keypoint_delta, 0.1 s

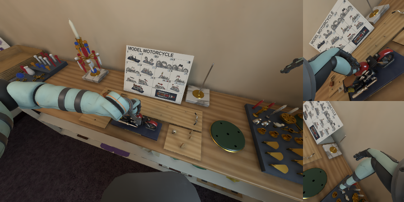R 444 215 254, 0 100 0, -3 0 100, 81, tips 13 -10 103, 18 89 104, 3 90 105. L -71 447 286, 0 100 1, -32 1 -95, 0, tips 13 -34 103, 19 -45 104, 5 -47 105. Base. Head -2 44. Camera 1364, 0 78 63, 100 0 0

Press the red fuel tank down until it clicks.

R500500500 L499512499499500493502501504t500503501i501496502m500498501 B500500500 E500500
